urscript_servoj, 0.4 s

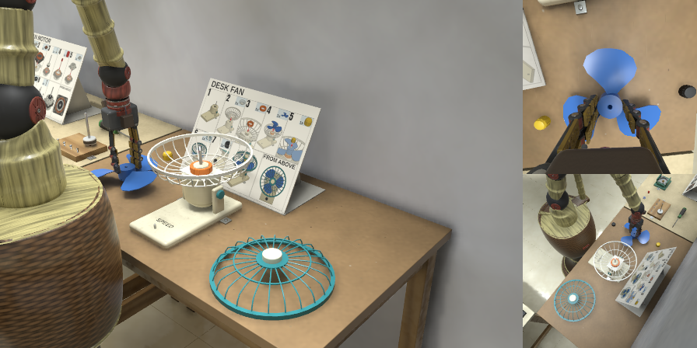R joints -44 15 42 101 0 22 126, 368 330 64, 1 0 -100, -99 -15 -1, 50. Torso joints 252. Camera -146 -1129 779, 50 74 -45, 82 -57 0
servoj([-0.7729, 0.2554, 0.7251, 1.7632, -0.0022, 0.3843, 2.1995])
rq_move(159)
set_torso([0.252])

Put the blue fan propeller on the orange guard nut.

servoj([-0.7542, 0.0922, 0.6335, 1.8394, -0.0014, 0.5686, 1.9582])
rq_move(181)
